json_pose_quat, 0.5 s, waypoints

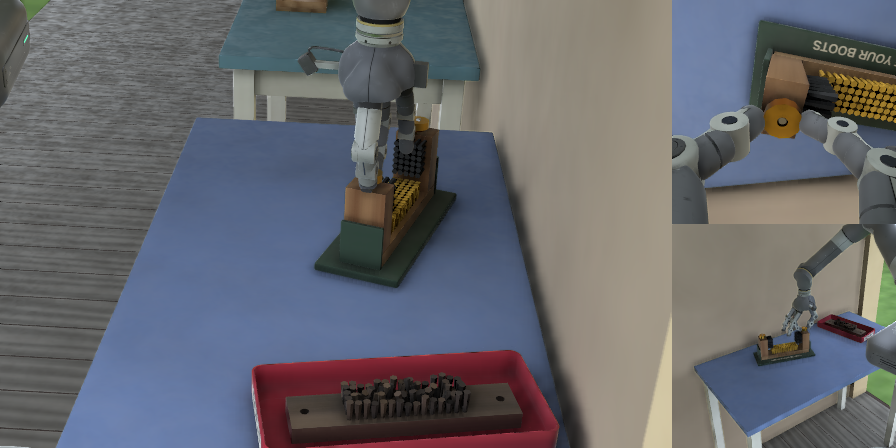R 622 -17 151, 0 0 -100, 33 95 0, 26, tips 0 -27 175, 30 99 174, 0 22 177, -30 99 174. Camera 414 -1291 729, 11 88 -46, 99 -11 4
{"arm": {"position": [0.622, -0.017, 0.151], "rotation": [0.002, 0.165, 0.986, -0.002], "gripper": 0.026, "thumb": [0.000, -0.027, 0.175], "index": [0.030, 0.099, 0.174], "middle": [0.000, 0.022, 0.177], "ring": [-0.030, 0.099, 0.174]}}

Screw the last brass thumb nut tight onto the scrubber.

{"arm": {"rotation": [-0.001, 0.645, 0.765, -0.001], "gripper": 0.011, "thumb": [0.000, -0.013, 0.171], "index": [0.030, 0.096, 0.176], "middle": [0.000, 0.003, 0.170], "ring": [-0.030, 0.095, 0.176]}}
